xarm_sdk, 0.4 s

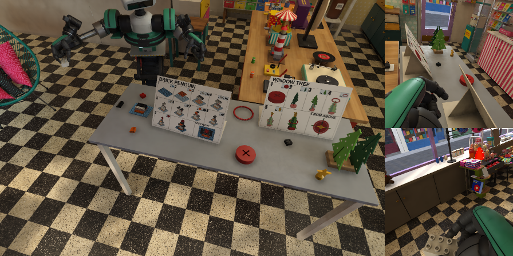R 606 -353 336, 67 24 -70, 34 -94 0, 14, tips 15 26 124, 15 65 125, 7 43 67, -10 40 61, -19 36 57. L 607 345 336, 67 -24 -70, -35 -94 -1, 53, tips 15 -1 124, 15 -93 125, 6 -43 74, -9 -40 66, -22 -39 60. Base. Camera 1633 281 929, -65 4 -75, 5 100 1
right.set_servo_cartesian([605.7, -353.0, 335.9, 179.7, -45.5, 20.0])
right.set_gripper_position(123)
right.move_thumb(14.8, 25.5, 124.1)
right.move_index(14.9, 65.4, 125.0)
right.move_middle(6.7, 43.3, 67.3)
right.move_ring(-9.6, 40.0, 60.8)
right.move_little(-19.4, 36.3, 56.8)
left.set_servo_cartesian([607.1, 345.5, 336.4, -179.3, -45.6, -21.0])
left.set_gripper_position(469)
left.move_thumb(15.0, -0.5, 124.3)
left.move_index(15.0, -93.4, 125.3)
left.move_middle(6.4, -43.5, 74.1)
left.move_ring(-9.5, -40.0, 66.3)
left.move_little(-21.5, -38.8, 60.0)
base.move(0.0, 0.0, 0.0)

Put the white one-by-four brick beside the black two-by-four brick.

right.set_servo_cartesian([606.5, -344.6, 330.1, 179.6, -45.5, 20.6])
right.set_gripper_position(0)
right.move_thumb(18.8, 57.1, 112.2)
right.move_index(20.7, 34.0, 111.8)
right.move_middle(6.6, 43.4, 67.2)
right.move_ring(-9.8, 40.2, 60.2)
right.move_little(-18.8, 36.7, 56.4)
left.set_servo_cartesian([606.8, 346.1, 336.5, -179.3, -45.7, -21.0])
left.set_gripper_position(471)
left.move_thumb(14.8, 0.3, 124.8)
left.move_index(14.7, -93.1, 125.7)
left.move_middle(6.4, -43.5, 74.2)
left.move_ring(-9.5, -40.1, 66.4)
left.move_little(-21.4, -38.9, 59.9)
base.move(0.0, 0.2, 0.0)
